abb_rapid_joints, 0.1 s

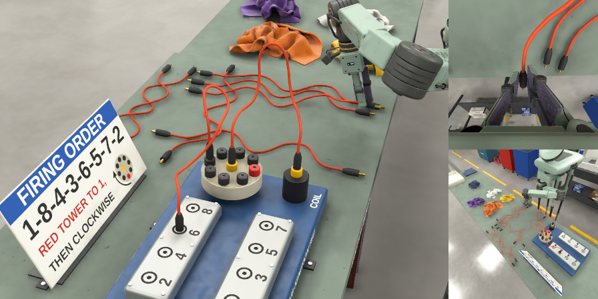R joints -81 108 77 138 52 93 -61, 457 38 86, -31 -2 -95, 6 -100 0, 15. Torso joints 620. Base. Camera 175 1500 911, 35 -75 -57, -90 -43 0
MoveAbsJ [-81.2,108.2,76.8,137.7,52.4,93.5,-61.0], vmax, fine, tool0;
g_MoveTo 15.0;
Set_torso [619.6];
Set_base [0.0,0.0,0.0];

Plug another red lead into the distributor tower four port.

MoveAbsJ [-90.3,106.0,67.6,135.8,52.7,98.5,-53.4], vmax, fine, tool0;
g_MoveTo 0.1;
Set_base [0.1,0.0,0.0];
